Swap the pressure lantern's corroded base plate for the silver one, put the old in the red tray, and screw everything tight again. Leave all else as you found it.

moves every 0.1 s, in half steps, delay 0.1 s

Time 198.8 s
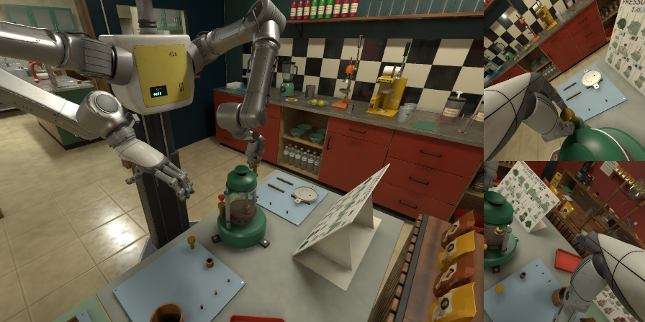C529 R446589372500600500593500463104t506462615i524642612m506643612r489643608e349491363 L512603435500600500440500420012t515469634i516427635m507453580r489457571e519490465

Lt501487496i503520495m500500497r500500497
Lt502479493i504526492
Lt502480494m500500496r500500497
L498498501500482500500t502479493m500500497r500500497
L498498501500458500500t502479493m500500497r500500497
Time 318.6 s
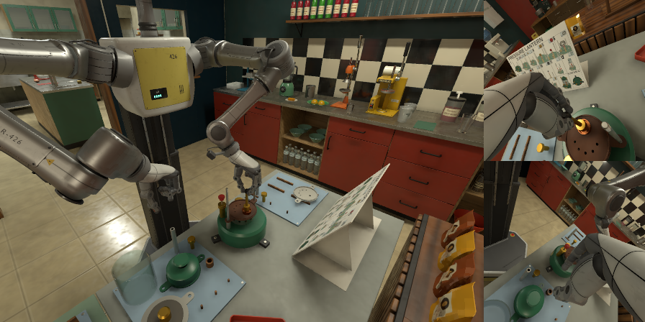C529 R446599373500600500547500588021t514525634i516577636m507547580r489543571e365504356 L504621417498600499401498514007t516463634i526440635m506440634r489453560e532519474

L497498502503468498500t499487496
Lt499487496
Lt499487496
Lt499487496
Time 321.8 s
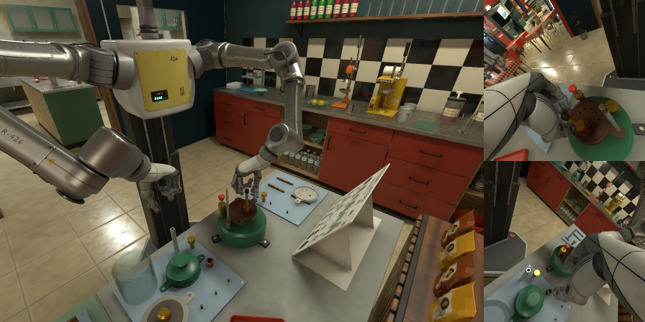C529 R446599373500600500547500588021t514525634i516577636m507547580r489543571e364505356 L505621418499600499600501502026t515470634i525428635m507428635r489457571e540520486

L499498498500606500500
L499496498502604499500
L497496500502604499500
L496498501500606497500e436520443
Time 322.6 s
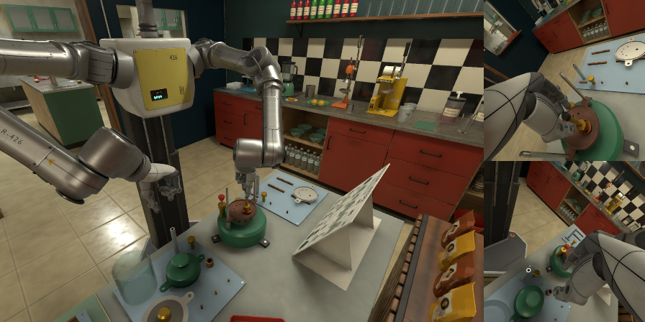C529 R446599373500600500547500588021t514525634i516577636m507547580r489543571e365504356 L505621417498600500497499400026t515470634i525428635m507428635r489457572e516523459

L496498501499556498500
L498496501499518498500
L500498503
L500500503500500500500
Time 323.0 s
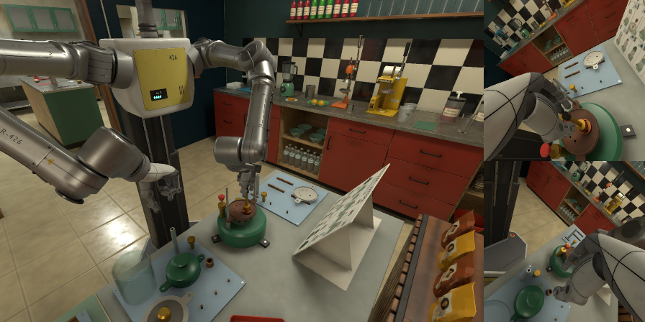C529 R446599373500600500547500588021t514525634i516577636m507547580r489543571e365504356 L504621417499600500462500407026t515470634i525428635m507428635r489457572e513519457

hold
Lt500499500i500502500m500502500
Lt501496500i500505500m500505500
L498498504m500505500
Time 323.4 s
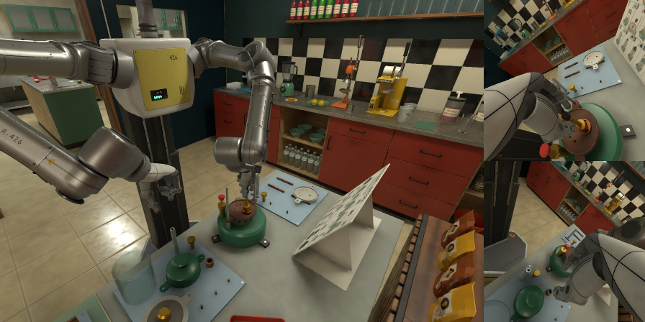C529 R446599373500600500547500588021t514525634i516577636m507547580r489543571e365504356 L504621417499600500462500407025t515470634i525429635m507429635r489457572e513519457

Lt501496500i500505500m500505500
Lt501497500i500505500m500505500
Lt500497500i500505500m500505500
Lt500497500i500505500m500505500
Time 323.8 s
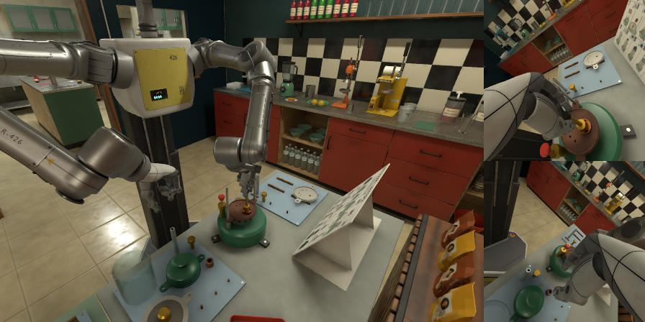C529 R446599373500600500547500588021t514525634i516577636m507547580r489543571e365504356 L504621417499600500462500407013t516465634i525436636m507436636r489457572e513519457

Lt501497501i500506500m500500499
Lt501496500i500500499m500499499
Lt500497499i499502499m500504499
Lt501493497i499504498m500507498r500500497
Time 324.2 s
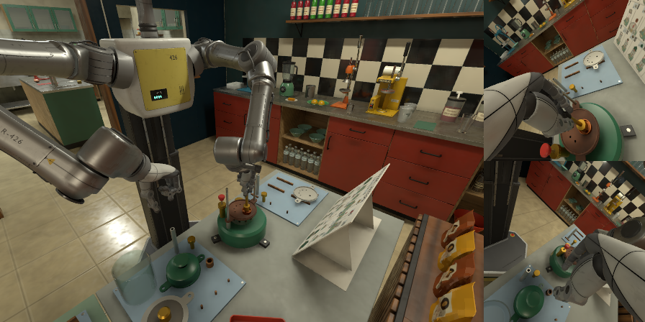C529 R446599373500600500547500588021t514525634i516577636m507547580r489543571e365504356 L504621417499600500462500407010t516463635i526438636m507436635r489457572e513519457

Lt500492497i499507498m500508498
L500498503500496500500t500492497r500500497
L500498503500476500500t500492497r500500497
L500498503500452500500t500490497m499506497r500500497
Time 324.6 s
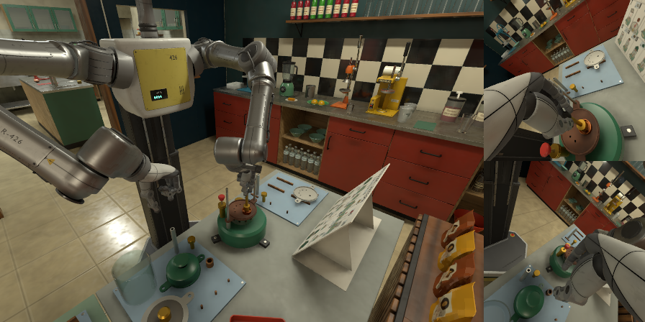C529 R446599373500600500547500588021t514525634i516577636m507547580r489543571e365505356 L504621417499600500466500406008t516462634i526439635m507438636r489457568e513519457

L500498503500426500500t500492498r500500497
L501498504500408500500t500491497r500499497
L501498504500402500500t500490497i498506498m500507497r500499497
L501498504500400500500t501488496i498507498r500499497
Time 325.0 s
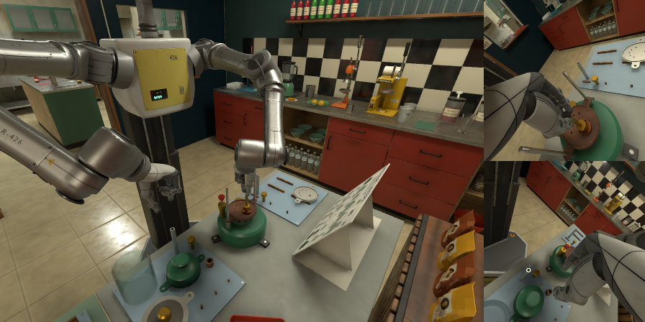C529 R446599373500600500547500588021t514525634i516577636m507547580r489543571e365504356 L504621417500600500525500403007t517462634i526439635m506438635r489456564e518526461

L501498504500400503500t501488497r500499497
L501498504500400503500t501488497
L499498506498400501500t500488496r500499498
L499498506498400501500t501488496r500498499
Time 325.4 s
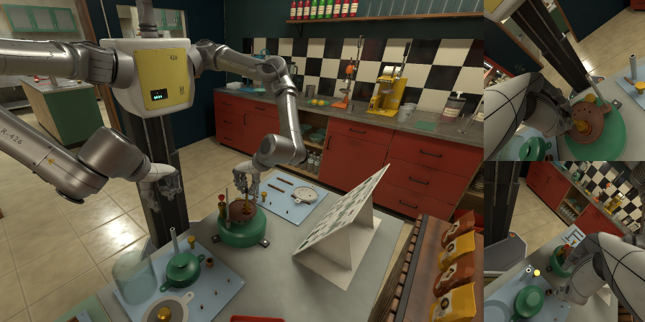C529 R446599373500600500547500588021t514525634i516577636m507547580r489543571e365504356 L505621417499600501585501447007t517462634i526439636m507438635r489455561e529531472

L499498506498400501500t500488496e558492582
L499498506498400501500t500488496
L498498504498400501500t500488496
L498498504498400501500t500488496
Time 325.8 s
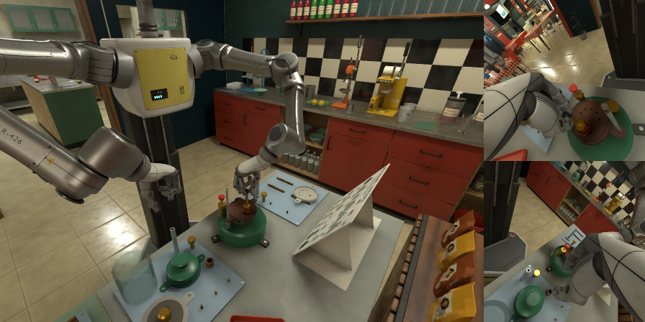C529 R446599373500600500547500588021t514525634i516577636m507547580r489543571e365504356 L505621417499600501598500521007t517462634i526440636m507438635r489453560e542529489

L498498504498400501500t500488496
L496498505499400498500t500488496
L495498504499400498500t500488496i499506498
L494498502498400501500t500488496
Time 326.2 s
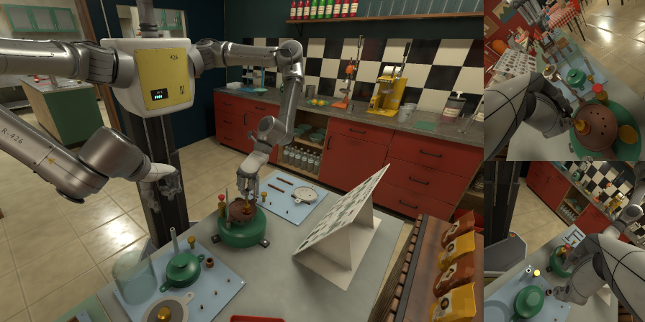C529 R446599373500600500547500588021t514525634i516577636m507547580r489543571e365505356 L504621417499600501555499583007t517462634i526440636m507438635r489453560e547519499

L494496502498400501500t500487496i499505498e449418421
L496496501499400498500t501486495i499503498e457456435
L497496502501400494500t501486495e475504458
L498498504504402495500t501484495i499501500m500505498e494544479
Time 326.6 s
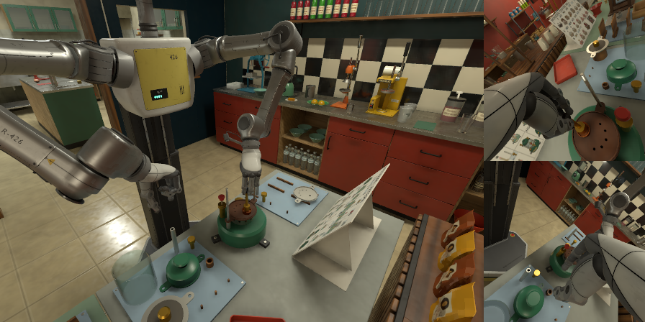C529 R446599373500600500547500588021t514525634i516577636m507547580r489543571e365504356 L504621417496600499481500598007t516464634i525442634m507440635r489453560e540504486

L498498507504402495500t501485495e488554471
L498498504504400495500t501486495i499503499e477562460
L497500502502400496500t500487496i499505498m499507497
L497498502503402498500t500487496
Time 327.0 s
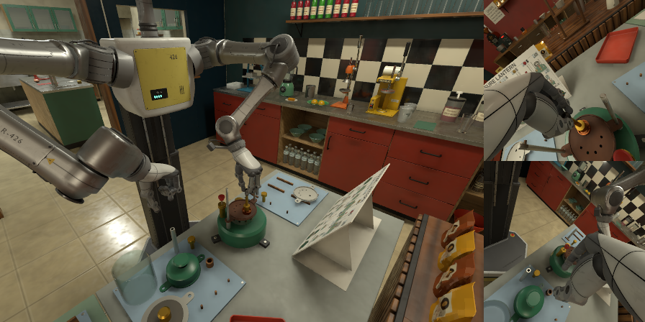C529 R446599373500600500547500588021t514525634i516577636m507547580r489543571e365504356 L504621417497600500419498558007t516462634i525441635m507438636r489453560e537514481

L497498502503400498500t500487496e458542449
L497498502503410498500t500487496i499503499
L495498504503448498500t500487496
L495498504503484498500t500487496
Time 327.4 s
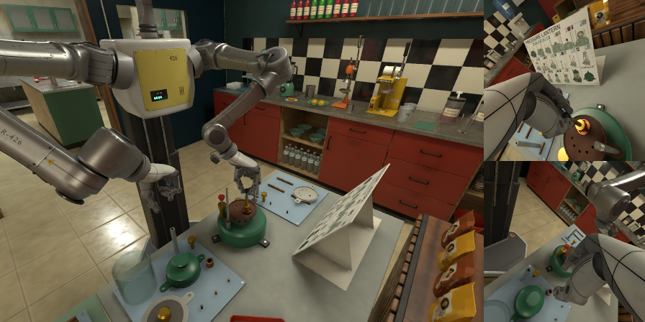C529 R446599373500600500547500588021t514525634i516577636m507547580r489543571e365505356 L504621417498600499400498493007t517462634i525440635m506438636r489453560e531524472

Lt500488496i499505498
Lt500488496
L498498504500504500500t500492498i499504499m500505498
L498498504500510500500t500498499i500501500m500502499
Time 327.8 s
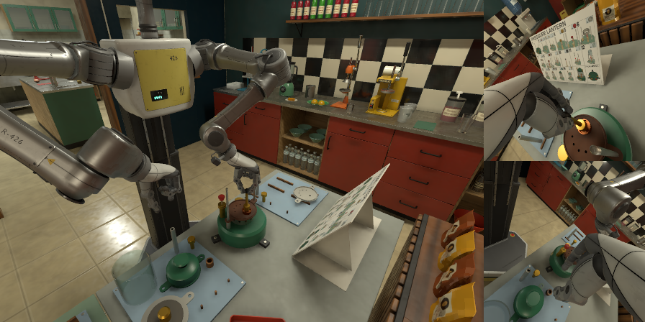C529 R446599373500600500547500588021t514525634i516577636m507547580r489543571e365505356 L504621417499600500400499490007t517462634i526440635m506438636r489453560e529525471

L498498504500522500500t500501500i500499500m500499500
L498498504500542500500e510484510
L498498504497562500500t500501500i499499500m500499500
L500498503497582500500t500501500m500499500e531472534
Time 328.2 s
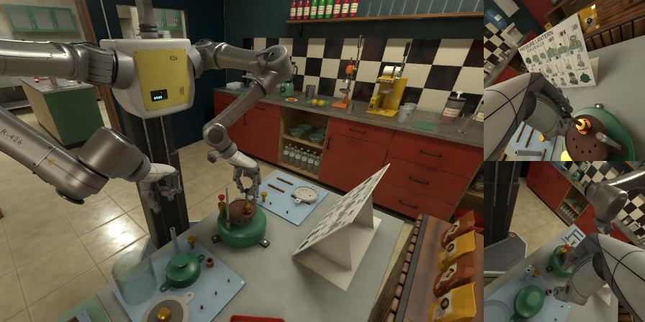C529 R446599373500600500547500588021t514525634i516577636m507547580r489543571e365505356 L504621417499600501401499514010t516463634i526438636m506436636r489453560e531523473

L501498504498596501500t499503500i500497500m500497500
L499498506498602501500t499507500i500491499m500492499r500502504e542468558
L499498506497602502500t499507500i500491500m500491499r500501505
L501498504497604502500t499504500i500494500m500495499r500501506e541476567
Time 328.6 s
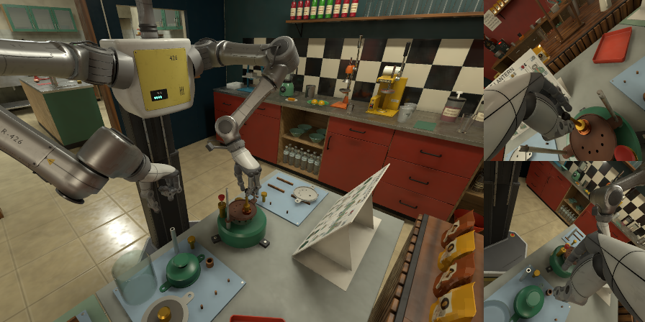C529 R446599373500600500547500588021t514525634i516577636m507547580r489543571e365505356 L504621417500600501435499576020t516468634i525432635m506431636r489454562e538516482

L502498506497604502500r500501506
L502498506500602503500
L504500505500602503500r500502504
L504496502498602504500
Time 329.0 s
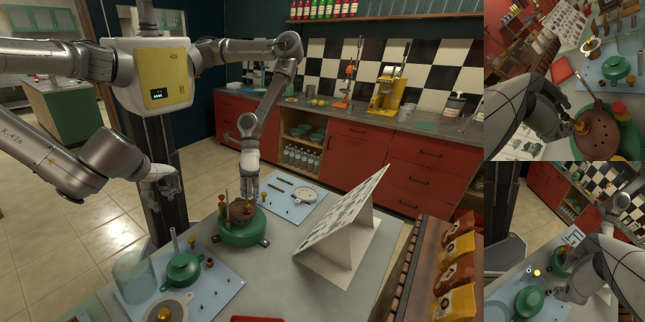C529 R446599373500600500547500588021t514525634i516577636m507547580r489543571e365504356 L504621417500600501508499600026t515470634i525428635m506428635r489455569e545512494

L504498502498602504500r500501502
L505498504498602504500
L504498502500602503500m501501500e487536470
L503498500498602501500
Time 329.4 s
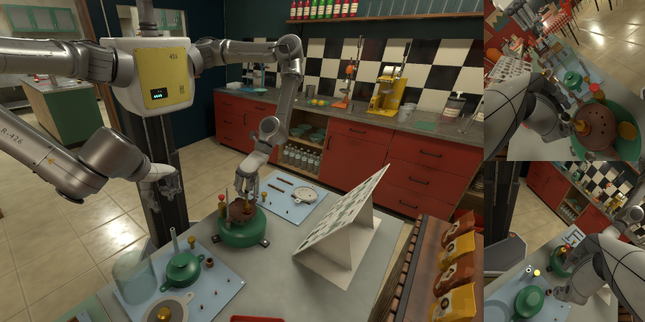C529 R446599373500600500547500588021t514525634i516577636m507547580r489543571e365505356 L504621418499600500582501557026t515470634i525428635m506428635r489457571e545516494

L503496500500602500500
L502494499501602502500
L499498498501602502500
L499498498500602500500e430522410
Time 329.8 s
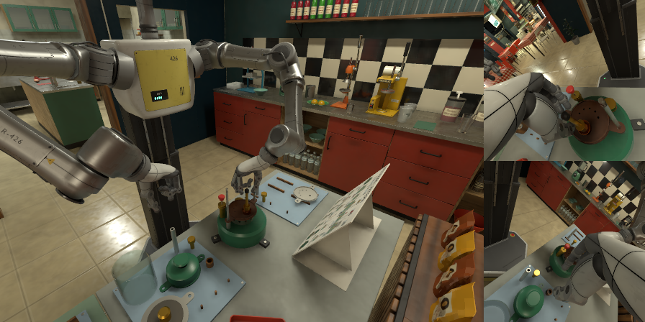C529 R446599373500600500547500588021t514525634i516577636m507547580r489543571e364505356 L505621418499600499600501492026t515470634i525428635m507429635r489457571e539521484

L497496500500602497500
L497496500500602497500
L497498500502604499500e433526443
L497496500499604498500e445524452
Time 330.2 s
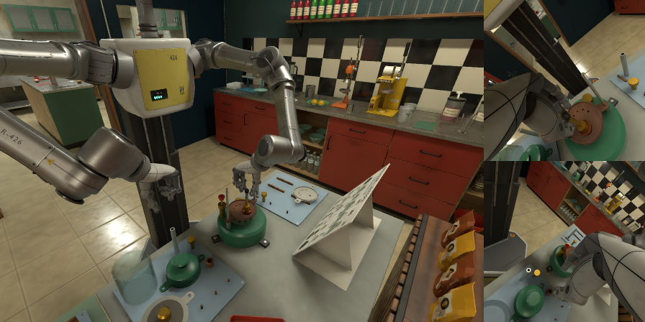C529 R446599373500600500547500588021t514525634i516577636m507547580r489543571e365505356 L505621417498600500557501418026t515470634i525428635m507429635r489457571e523524465

L498498501499602498500
L498498501500602497500e452488464
L496498501500602497500
L494496499499604498500
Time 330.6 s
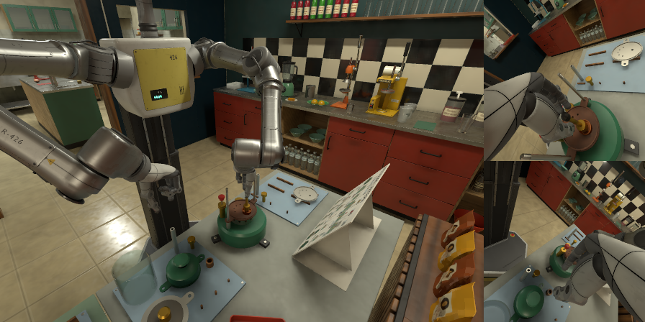C529 R446599373500600500547500588021t514525634i516577636m507547580r489543571e365504356 L505621417498600500493500400026t515470634i525428635m507429635r489457571e516523459

L496496501499602498500e479462486
L497496502499602498500e491468495
L497498502499594498500
L497496502499556498500
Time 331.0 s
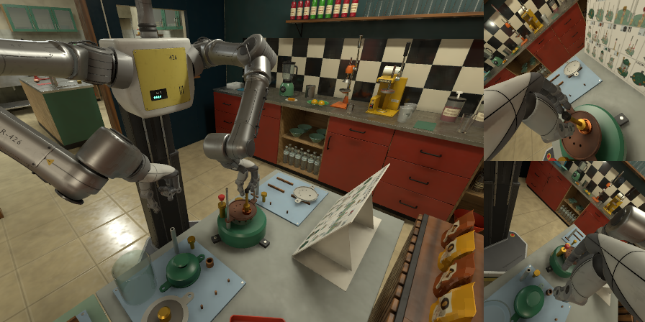C529 R446599373500600500547500588021t514525634i516577636m507547580r489543571e365504356 L504621417498600501425499434026t515470634i525428635m507429635r489457571e512514456

hold
L498498501500502500500
hold
hold
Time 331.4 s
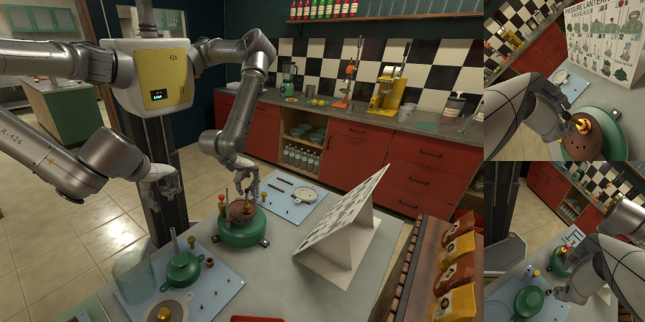C529 R446599373500600500547500588021t514525634i516577636m507547580r489543571e365504356 L504621417499600501415499447026t515470634i525428635m507429635r489457571e511511456

Lt500499500i500502500m500501500
Lt501496500i500505500m500504500
hold
Li500505500m500504500
Lt500497500i500505500m500504500
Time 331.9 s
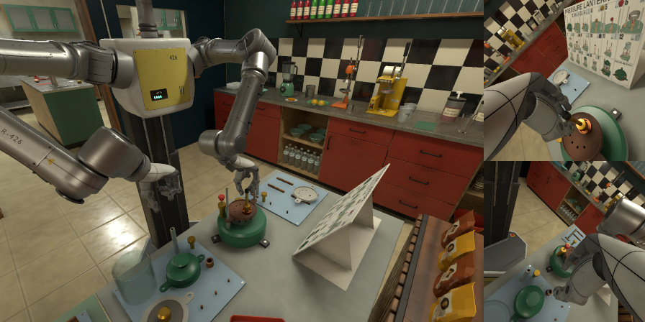C529 R446599373500600500547500588021t514525634i516577636m507547580r489543571e365504356 L504621417499600501416499446019t516467634i525432635m507432635r489457571e511511456

Li500505500m500504500
Lt500497500i500505500m500505500
Lt500497500i500501499m500505500
Lt500497500i500500499m500499500
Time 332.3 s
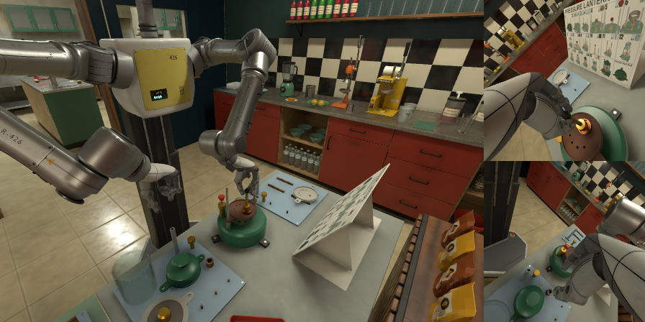C529 R446599373500600500547500588021t514525634i516577636m507547580r489543571e365504356 L504621417499600501416499446012t516465634i526437636m507436635r489457571e511511456

Lt501497501
Lt500497499i499504499m499504498r500500499
Lt501491497i499508498m499509497r500500497
L500498503500494500500t501490496i498509498
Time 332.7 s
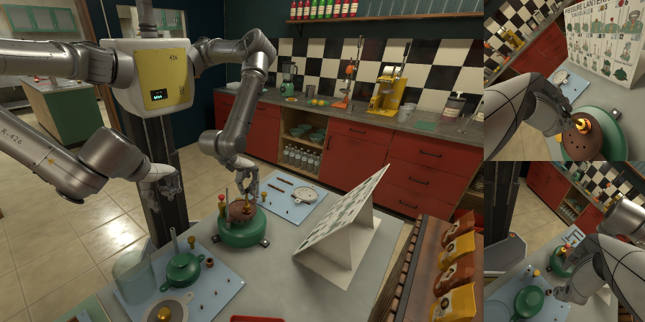C529 R446599373500600500547500588021t514525634i516577636m507547580r489543571e365504356 L504621417499600501416499446010t516462635i526436635m507435635r489457571e511511456

L500498503500476500500t501489496r500500497
L500498503500452500500t500490496r500500497
L500496503500424500500t500490497i499506498r500500497
L500496503500406500500t500489496r500500497
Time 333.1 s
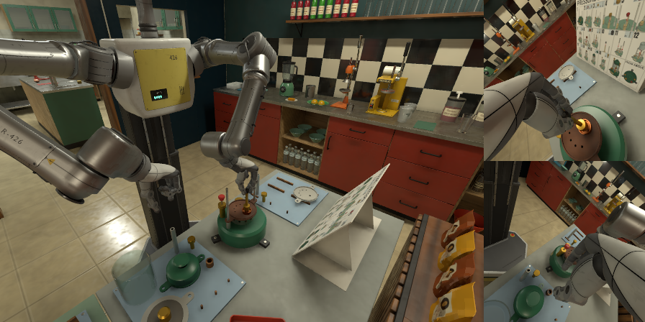C529 R446599373500600500547500588021t514525634i516577636m507547580r489543571e365504356 L504621417499600501428500431007t517462634i525439635m507438635r489457567e512514456

L501498504500398500500t500488496i499508497m500508496r500499497
L501498504500396500500t500486495i498509497m500509496r500499497
L501498504500396500500t500485495r500499497
L501498504500396500500t500485495
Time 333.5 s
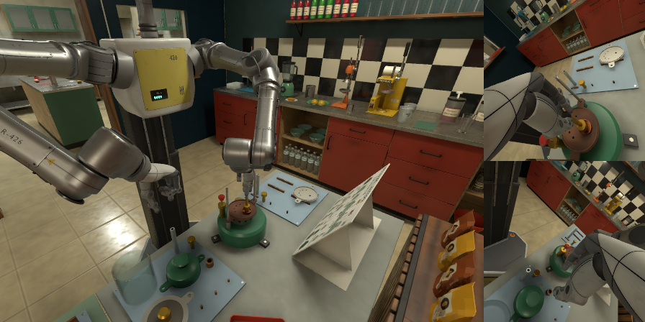C529 R446599373500600500547500588021t514525634i516577636m507547580r489543571e365504356 L504621417499600500496500400007t517461633i526439635m507438635r489456563e516525460

L501498504498396501500t500485495r500499498
L501498504498396501500t500485495
L499498506500398503500t500485495r500498499
L499498506500398503500t500485495
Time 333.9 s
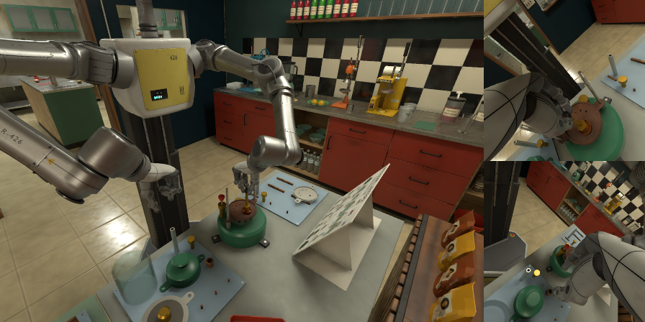C529 R446599373500600500547500588021t514525634i516577636m507547580r489543571e365504356 L505621417500600500569500427007t517461633i526439635m507438635r489455561e527532470

L499496506500396500500t500485495m499509496e561500579
L499496506500396500500t500485495
L499498506498396501500t500485495
L498496504497396500500t500484494
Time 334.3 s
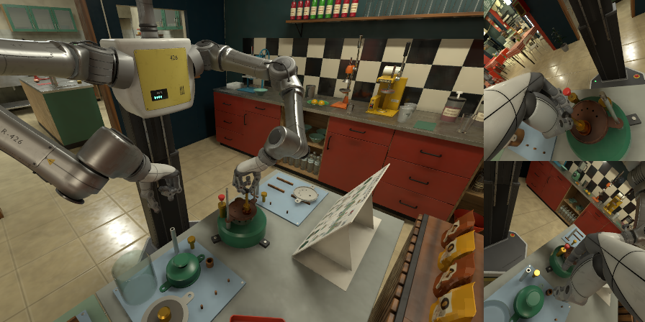C529 R446599373500600500547500588021t514525634i516577636m507547580r489543571e364505356 L505621417500600502600500498007t517462634i526440635m507438635r489453560e541532487

L498496504497396500500t500484494
L498496504497396500500t500484494
L495496504497396500500t500485495
L491496502498396501500t500485495
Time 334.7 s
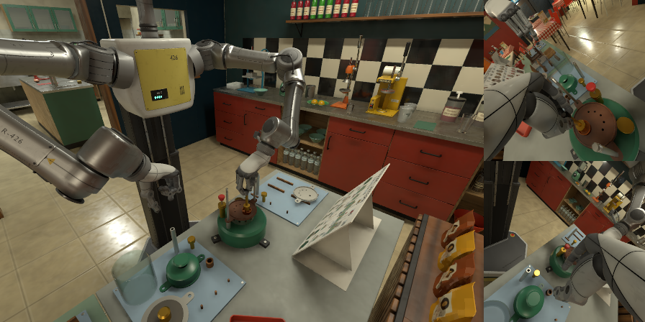C529 R446599373500600500547500588021t514525634i516577636m507547580r489543571e364505356 L505621417499600502571500571006t517461633i526440635m507438635r489453560e548524501

L491496502498398501500t500485495e437382399
L496494501499396498500t500485495e434416407
L502496503501396494500t500485495e455472439
L506500511502396493500t500485495e482522466
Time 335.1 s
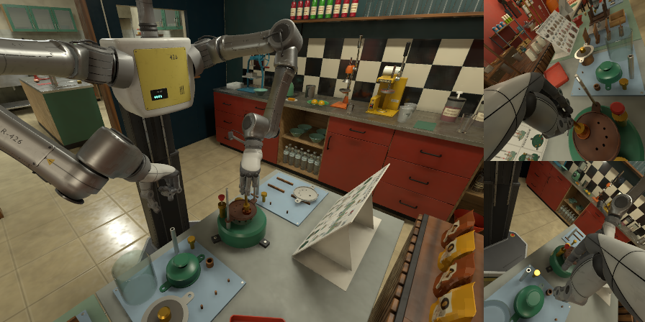C529 R446599373500600500547500588021t514525634i516577636m507547580r489543571e365505356 L503620416495600499498501600006t517462634i526440635m507438635r489453560e538501485

L504500512504396495500t499485495e501564484
L500500510505398496500t499485494e492576476
L498500507505398496500t499485494
L492498503504398495500t499485494
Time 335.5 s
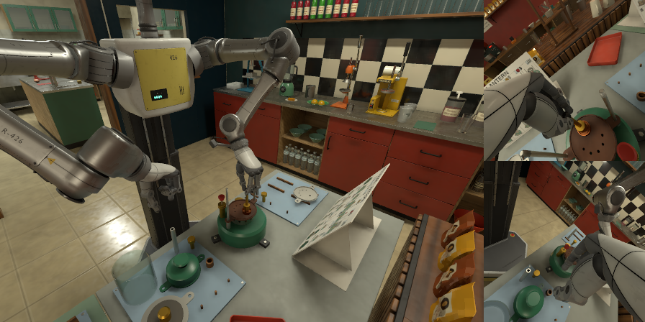C529 R447599373500600500547500588021t514525634i516577636m507547580r489543571e365505356 L505620417496600499427498568006t517462634i526440635m507438635r489453560e537511481

L493496500504396495500t499485495e455536441
L494496502505406496500t499485495
L495496504505446496500t499485495
Lt499484495
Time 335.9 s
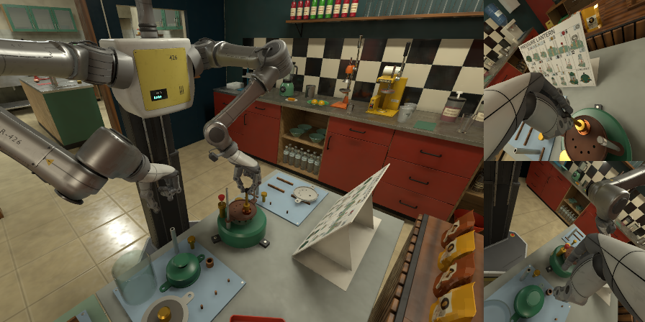C529 R446599373500600500547500588021t514525634i516577636m507547580r489543571e365504356 L504620417497600499400497498006t517462633i526440635m507438635r489453560e529520471

L500496503500500497500t499484494m499508496
Lt499484494
Lt499484494
Lt499485495
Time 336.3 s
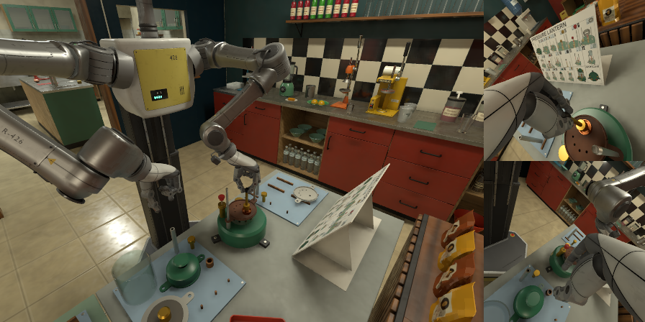C529 R447599373500600500547500588021t514525634i516577636m507547580r489543571e365504356 L504620417499600500400499490006t517461633i526440635m506438635r489453560e528521469

Lt498485495
Lt498485495
Lt498485495
L501496504t498485495
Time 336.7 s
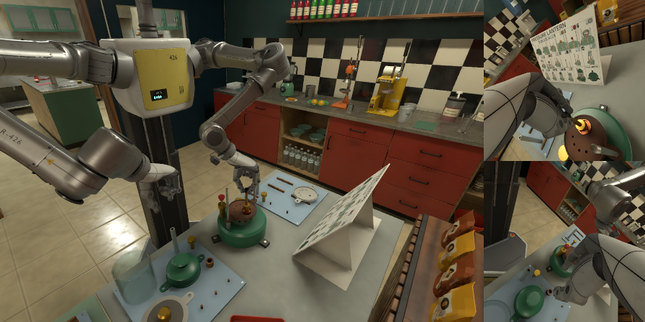C529 R446599373500600500547500588021t514525634i516577636m507547580r489543571e365505356 L504620417499600500400499491006t517462633i525440635m506439635r489453560e528520469

L500494503t498485495
Lt498485495
Lt498485495
Lt498485494
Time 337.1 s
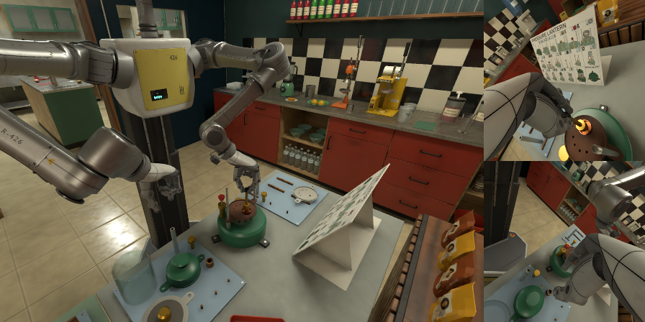C529 R446599373500600500547500588021t514525634i516577636m507547580r489543571e365505356 L504620417499600500400499491006t517462634i525440635m506439635r489453560e528520469

Lt498485494
Lt497485495
Lt497485495
Rt500498500i500501500 L501492504t497485495
Rt499495500i500505500 L501476504t497485495m500507497
L501456504t497485495e502466503
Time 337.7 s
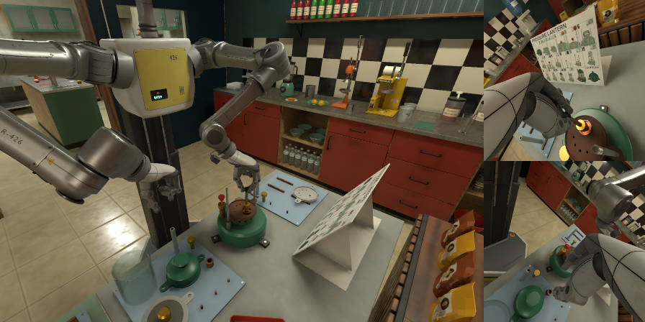C529 R446599373500600500547500588022t514524634i516578636m507547580r489543571e365505356 L504619417499600500400499491006t517462633i525440635m506439635r489453560e528520469

L503432508500502500500t497485495e509446511
R503498508 L511414514500508500500t497485495e517434525
R519500518 L522408526501516502500t497485495e530430545
R538502533 L531408534501520502500t496485495e532424558
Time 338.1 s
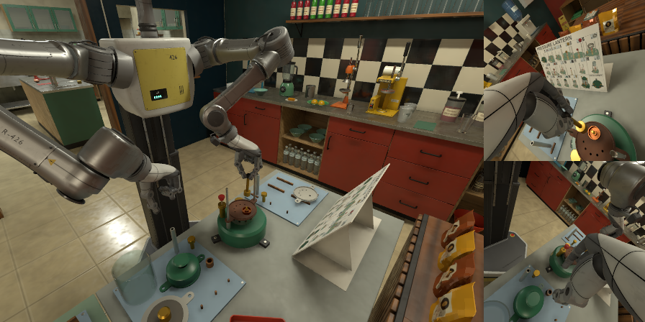C529 R447599374500600500547500588028t514520634i516582636m507547580r489543571e365504356 L506603419499600500400499495006t517462634i525440635m506438635r489453560e530509473

R562504551 L538408539500524500500t496485495
R578506561 L541416539500526500500t496485495
R584504567 L545442546500530500500t496485495
R587506570 L548474549500532500500t496485495
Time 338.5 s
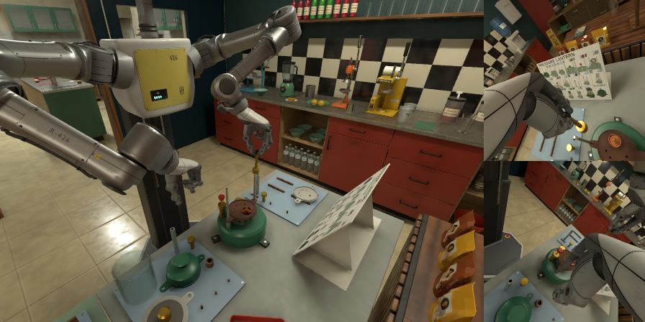C529 R461600384499600500547500588029t514520634i516582636m507547580r489543571e377506355 L514585426499600500401499514006t517462634i525440635m506438635r489453560e538493488

R587506570 L546520550500532500500t496485495e540512578
R587506570499500498500 L541558547500530500500t496485494e537538565
R585508568 L536580540498526501500t496485494e534560554
R585508568 L534590537498524501500t496485494e531570550
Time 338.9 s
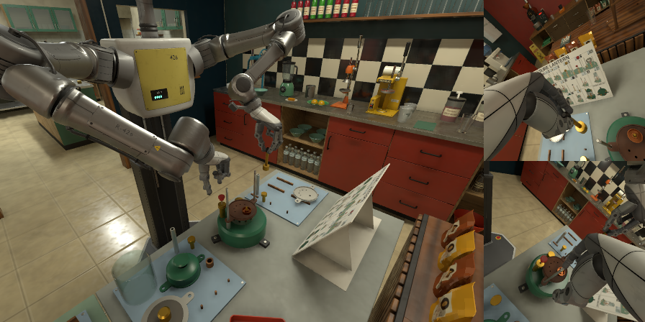C529 R480602399499600500547501588029t514520634i516582636m507547580r489543571e398508356 L524591436499600500407499537006t517461633i525440635m506438635r489453560e546494506

R585508568 L531594537500522500500t495485495e527574545
R581514566 L529594538500522500500t495485495e521574544
R572532561 L530594535498522501500t495485495e516564541
R558554549 L530594535498522501500t495485495e513566543
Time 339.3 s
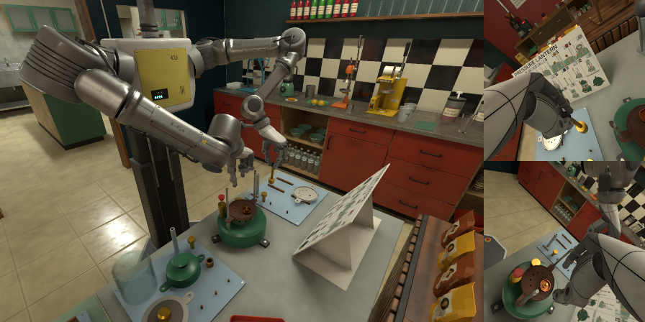C529 R499606413499600499547501588029t514520634i516582636m507547580r489543571e419511362 L531612444499600501415499553006t517462633i525440635m506438635r489453560e552509516

R531574524 L528592534497522500500t495485495e509568541
R506588505 L526594530497520500500t495485495
R496592498 L517596522498514501500t495485495e501590540
R493590498 L507594512498508501500t495485495e496590524
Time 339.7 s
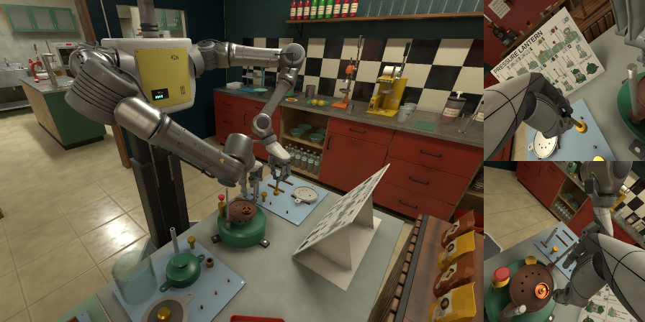C529 R505623418499600500547501588029t514520634i516582636m507547580r489543571e430524367 L538633451499600501425499566006t517462634i525440635m506438635r489453560e554522524

R494580499 L501576504t494485494e491570502
R497570500 L498556501t494485494e491550492
R497552500 L497536500t494485494
R497532500 L497520500t494485495
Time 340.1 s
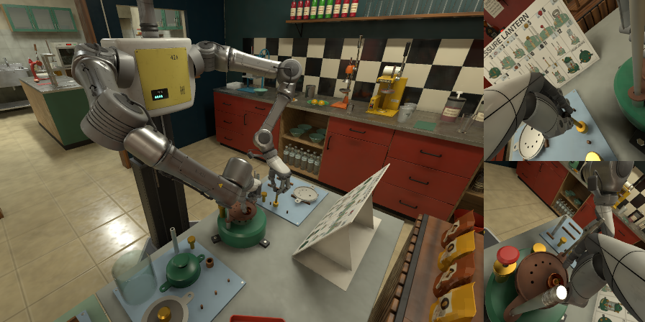C529 R505641418499600500547501588029t514520634i516582636m507547580r489543571e430539370 L539648452498600501426498568006t517461633i525440635m506438635r489453560e553538527

R497512502 Lt494485495
R496502501 L496500501t494485495
Lt494485495
Lt494485495
